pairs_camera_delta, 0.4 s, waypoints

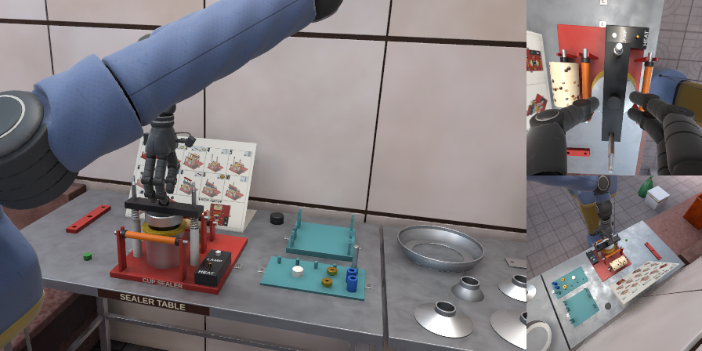R -261 41 1210, -4 95 32, -22 30 -93, 49, tips 0 -37 176, 15 34 178, -15 34 178. Base. Camera 659, 4 -95 -32

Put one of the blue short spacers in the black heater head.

position x=+60 y=-47 z=-25 rotation rx=-0.2 ry=+0.0 rz=-0.1 grip=+6 thumb thumb_x=+0 thumb_y=-2 thumb_z=+0 index index_x=+0 index_y=+3 index_z=+0 middle middle_x=+0 middle_y=+3 middle_z=+0 | base forward=+0 left=+0 turn_left=+0.0
